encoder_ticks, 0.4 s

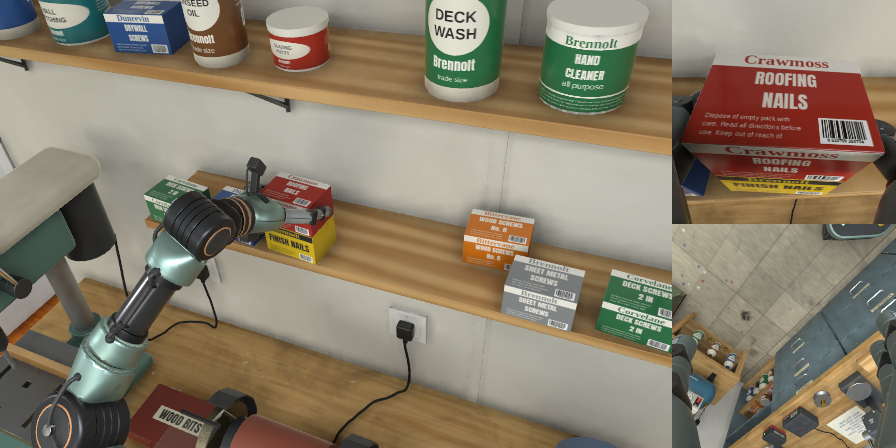R joints 12 142 76 -40 113 81, 324 -496 35, 0 0 -100, 0 100 0, 126, tips 0 -75 146, 12 74 147, -12 74 147. L joints 36 114 79 81 -73 112, 399 747 94, 67 57 -47, 65 -76 0, 95, tips 0 56 146, 12 -56 147, -12 -56 147. Torso joints 703. Camera 239 -33 685, 22 75 -63, 94 -34 -8
2184,3668,2916,1589,3330,2969,126,0,-75,146,12,74,147,-12,74,147,2462,3347,2948,2967,1223,3320,95,0,56,146,12,-56,147,-12,-56,147,703

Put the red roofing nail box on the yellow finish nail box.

2184,3668,2916,1589,3330,2969,126,0,-75,146,12,74,147,-12,74,147,2463,3347,2948,2968,1222,3321,110,0,66,146,12,-64,147,-12,-64,147,703
